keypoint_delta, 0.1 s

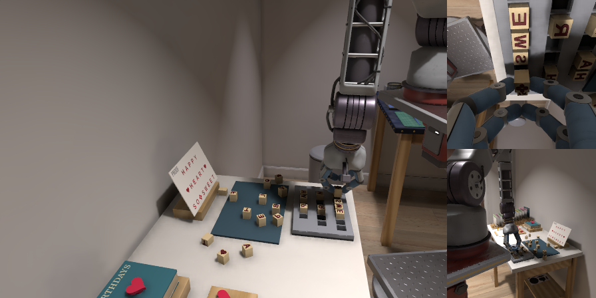R 277 427 719, 9 91 41, -97 -1 24, 13, tips 18 -14 146, 18 16 146, -18 6 143, -18 -7 144. Base. Camera 491, -2 40 92, 100 6 0

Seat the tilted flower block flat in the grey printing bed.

R501513499487500505513500499t500508497i500489496m500497498r500504498 B500500500
